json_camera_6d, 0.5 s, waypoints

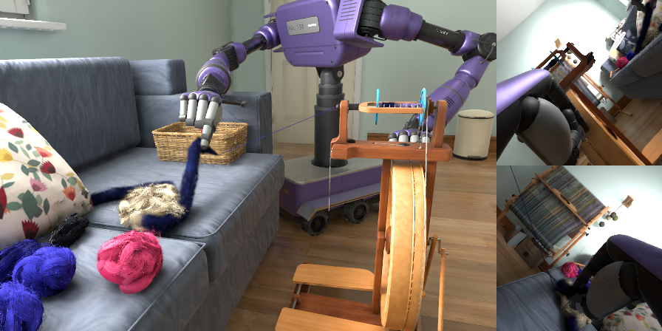R -142 -68 1164, -11 94 -32, 4 -32 -95, 0, tips 22 65 217, 29 100 219, 11 79 110, -18 76 98, -39 73 89. L 522 37 1246, -25 85 -46, 47 52 71, 0, tips 36 -76 141, 31 -79 216, 11 -77 130, -18 -70 116, -39 -68 105. Camera 885, -4 -95 -29
{"right": {"position": [-0.142, -0.068, 1.164], "rotation": [0.993, 0.117, 0.006, 0.043, -0.318, -0.947], "gripper": 0.000, "thumb": [0.022, 0.065, 0.217], "index": [0.029, 0.100, 0.219], "middle": [0.011, 0.079, 0.110], "ring": [-0.018, 0.076, 0.098], "little": [-0.039, 0.073, 0.089]}, "left": {"position": [0.522, 0.037, 1.246], "rotation": [-0.849, 0.038, 0.526, 0.465, 0.524, 0.713], "gripper": 0.000, "thumb": [0.036, -0.076, 0.141], "index": [0.031, -0.079, 0.216], "middle": [0.011, -0.077, 0.130], "ring": [-0.018, -0.070, 0.116], "little": [-0.039, -0.068, 0.105]}}

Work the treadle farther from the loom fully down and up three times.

{"right": {"position": [-0.142, -0.068, 1.164], "rotation": [0.993, 0.119, 0.005, 0.043, -0.319, -0.947], "gripper": 0.000, "thumb": [0.028, 0.078, 0.213], "index": [0.030, 0.087, 0.214], "middle": [0.011, 0.079, 0.110], "ring": [-0.018, 0.075, 0.098], "little": [-0.038, 0.072, 0.089]}, "left": {"position": [0.507, -0.030, 1.191], "rotation": [-0.853, 0.041, 0.521, 0.456, 0.546, 0.703], "gripper": 0.000, "thumb": [0.036, -0.077, 0.140], "index": [0.029, -0.092, 0.221], "middle": [0.011, -0.077, 0.130], "ring": [-0.018, -0.070, 0.115], "little": [-0.039, -0.068, 0.105]}}
